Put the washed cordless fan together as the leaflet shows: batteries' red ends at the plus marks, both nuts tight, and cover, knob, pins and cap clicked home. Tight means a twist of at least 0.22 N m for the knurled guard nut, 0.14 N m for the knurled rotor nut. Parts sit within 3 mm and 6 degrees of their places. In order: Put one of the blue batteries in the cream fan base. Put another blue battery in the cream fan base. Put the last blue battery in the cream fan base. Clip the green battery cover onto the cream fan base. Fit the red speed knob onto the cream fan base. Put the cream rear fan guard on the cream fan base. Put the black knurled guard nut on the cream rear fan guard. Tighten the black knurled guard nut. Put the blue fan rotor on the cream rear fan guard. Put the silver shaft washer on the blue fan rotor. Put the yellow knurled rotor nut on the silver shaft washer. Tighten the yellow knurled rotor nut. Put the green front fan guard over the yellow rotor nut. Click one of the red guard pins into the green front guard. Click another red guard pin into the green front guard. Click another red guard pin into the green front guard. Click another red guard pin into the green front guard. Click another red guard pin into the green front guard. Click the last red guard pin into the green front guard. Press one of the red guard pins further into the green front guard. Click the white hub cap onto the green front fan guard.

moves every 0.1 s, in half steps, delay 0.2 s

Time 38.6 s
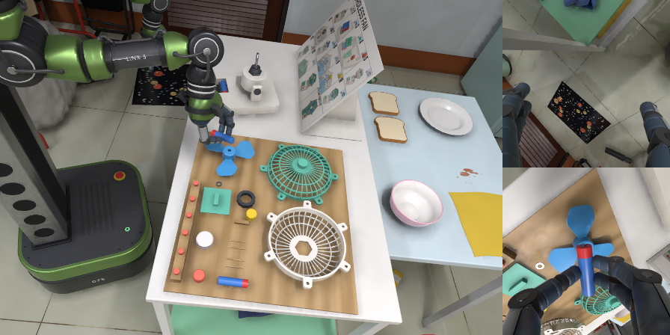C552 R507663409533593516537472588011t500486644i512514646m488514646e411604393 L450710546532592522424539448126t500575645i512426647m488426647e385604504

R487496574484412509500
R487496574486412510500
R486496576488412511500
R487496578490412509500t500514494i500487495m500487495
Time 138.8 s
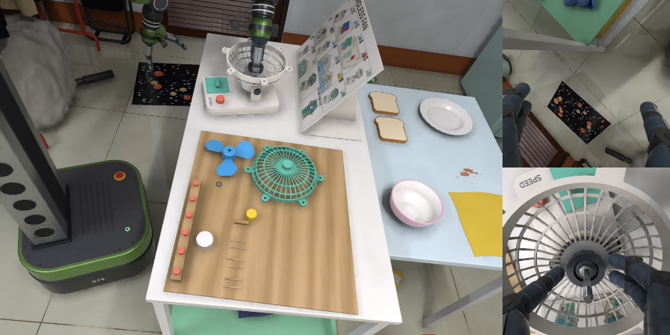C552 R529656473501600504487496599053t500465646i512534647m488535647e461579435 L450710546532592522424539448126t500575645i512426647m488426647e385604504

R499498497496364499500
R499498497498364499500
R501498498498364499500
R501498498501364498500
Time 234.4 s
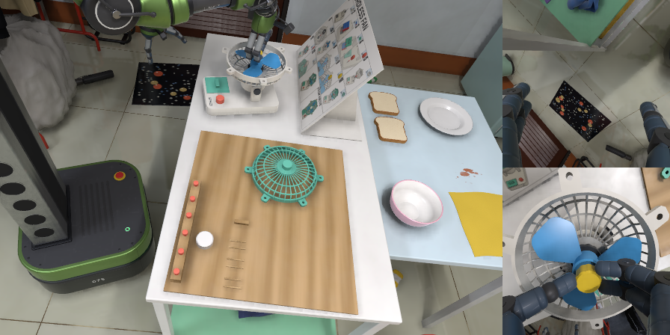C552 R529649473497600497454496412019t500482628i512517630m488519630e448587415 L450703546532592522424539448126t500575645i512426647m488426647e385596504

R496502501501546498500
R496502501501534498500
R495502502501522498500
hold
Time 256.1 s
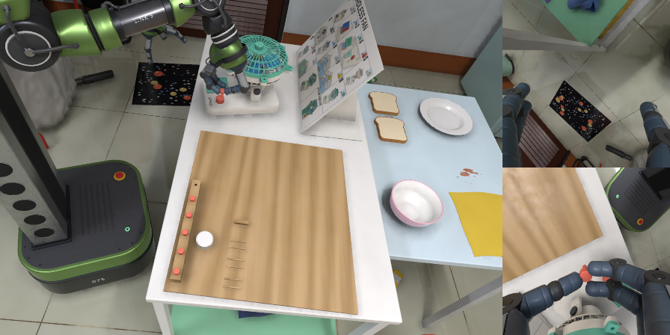C552 R507645434493600503409493540003t500488629i512510631m488506629e420597398 L450703546532592522424539448126t500575645i512426647m488426647e385596504

R527448622501484503500i500495497
R527452624502484501500t500501499
R528456626502484501500
R530464627504484501500
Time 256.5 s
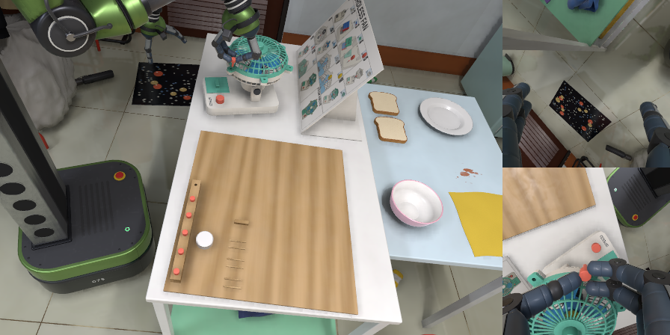C552 R513637455492600502405492530004t500486630i512510631m488506630e432594408 L450703546532592522424538448126t500575645i512426647m488426647e385596504

R531470630503486503500
R531482630501486503500
R529494629502488501500t500503499
R527514617502488501500i500495497
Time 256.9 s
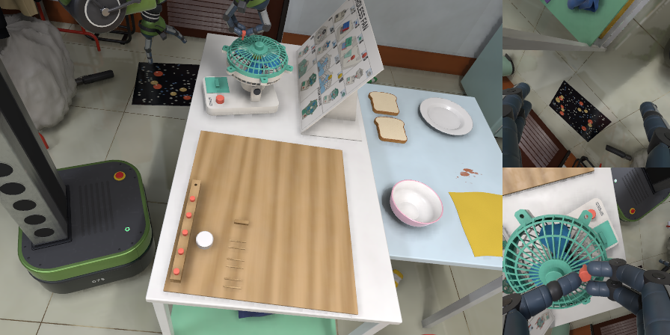C552 R519632477490600502403490522004t500486629i512510631m488506630e443587422 L450703546532592522424539448126t500575645i512426647m488426647e385596504

R524528602503490499500t500504498m500499499
R517544574i500494496
R510552550503496499500t500504498i500493496m500498499
R504552525
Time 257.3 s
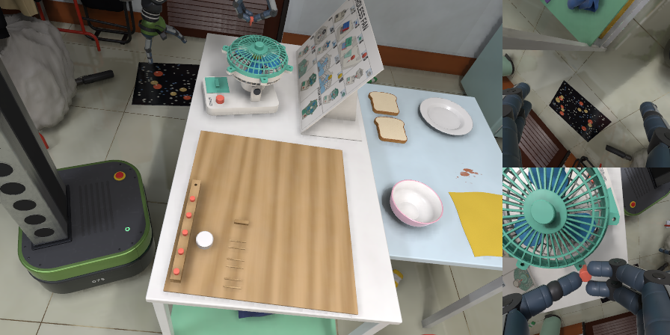C552 R523636496490599501402490516003t500487629i512510631m488506629e452577435 L450703546532592522424538448126t500575645i512426647m488426647e385596504

R501542509
R500526500
Rt500502500i500494496m500501500
R499502497500498500500t500501500i500495497m500502501
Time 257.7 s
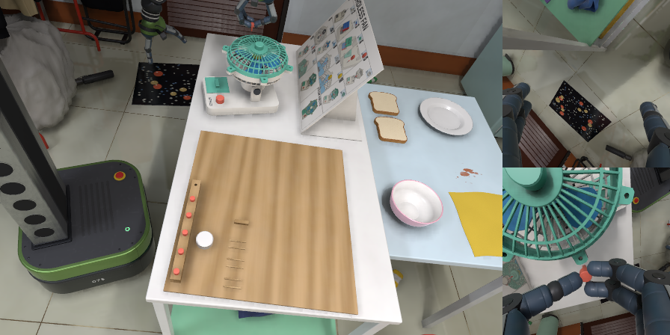C552 R524643499490599502402489515002t500487629i512510631m488504629e454574438 L450703546532592522424539448126t500575645i512426647m488426647e385596504

hold
R499498497
hold
R499500496499500497500
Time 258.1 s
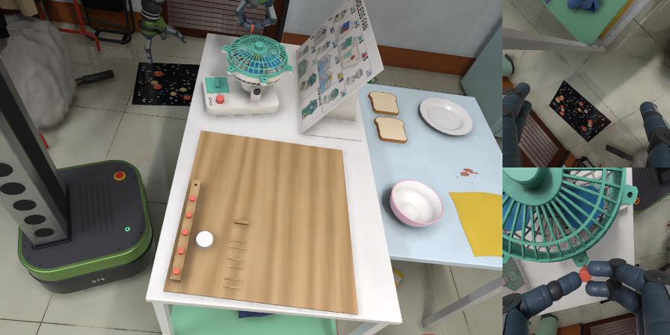C552 R524644500490599501402489514004t500487629i512510631m488506629e454574438 L450703546532592522424538448126t500575645i512426647m488426647e385596504

R500502494498500495500
R500504494494500492500
R502506494
R499506496496500494500
hold
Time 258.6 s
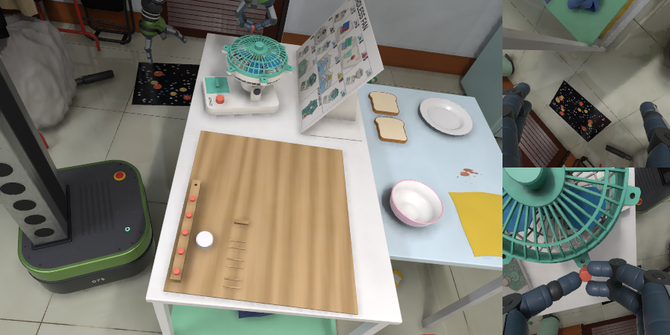C552 R524645499492600500401493514004t500487629i512510631m488506629e453574439 L450703546532592522424538448126t500575645i512426647m488426647e385596504

R499500497
hold
hold
hold
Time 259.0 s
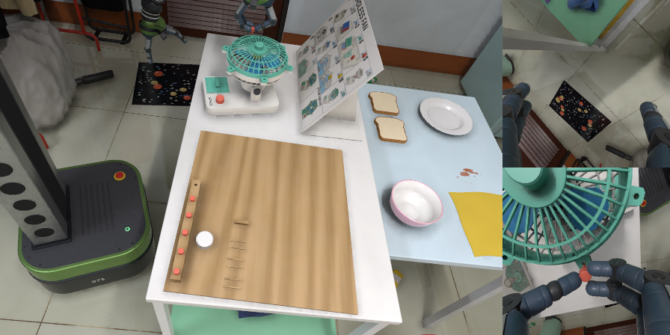C552 R525645499494600498401495514004t500487629i512510631m488506629e453574439 L450703546532592522424538448126t500575645i512426647m488426647e385596504

R499504497
R499510497499500502500
R499516497
R499516497
R499516497
R499516497
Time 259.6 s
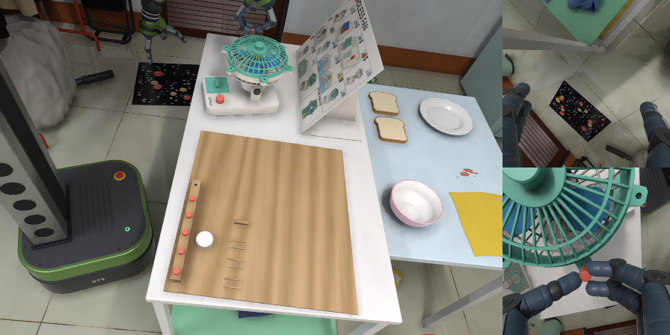C552 R525647499493600498401494514004t500487629i512510631m488506629e454573440 L450703546532592522424539448126t500575645i512426647m488426647e385596504

R497512497i500496498
Rt500503499
hold
Rt500504498i500496498m500499499
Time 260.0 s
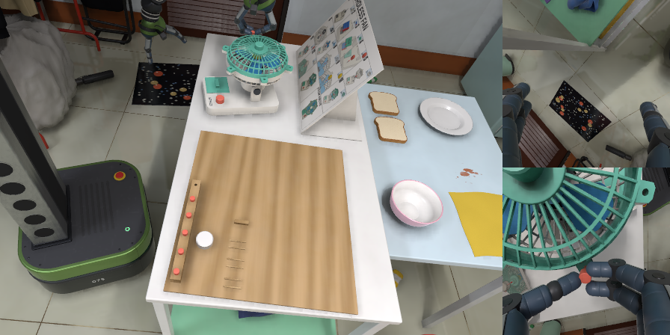C552 R525649499493600498401494514004t500486629i512509629m488506629e454573440 L450703546532592522424539448126t500575645i512426647m488426647e385596504

Rt500504498i500495498
Rt500505498m500498499
Rt500502499i500497499m500499500
Rt500499500i500499500m500501501
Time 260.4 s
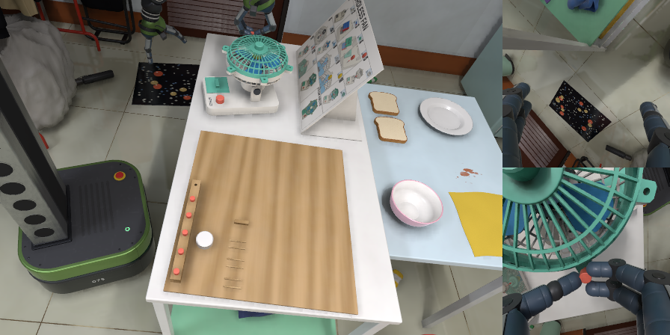C552 R525650499493600498401494514003t500487629i512509630m488506629e454573440 L450703546532592522424539448126t500575645i512426647m488426647e385596504

Rt500498500i500501500m500503501
Rt500497500i500503500m500504501
Rt500496500i500504500m500505500
Rt500492500i500510500m500511500
